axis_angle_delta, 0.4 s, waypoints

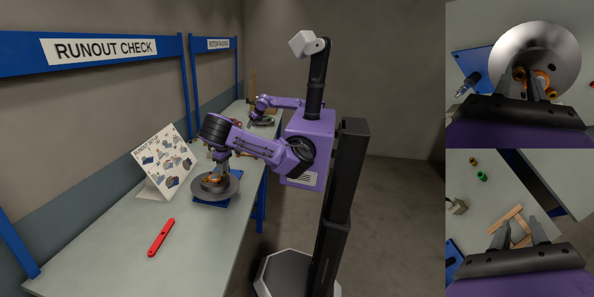R 453 -420 1035, 45 -19 -87, -37 -93 1, 40. L 420 98 972, 0 0 -100, 22 98 0, 33. Base. Camera -5 928 1551, 41 -80 -43, -90 -43 -4

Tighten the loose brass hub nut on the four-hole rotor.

right position: 0.0 0.0 0.0
left position: 0.0 0.0 0.0; rotation: 0.00 0.00 1.00 56.0
base: 0.0 0.0 0.0
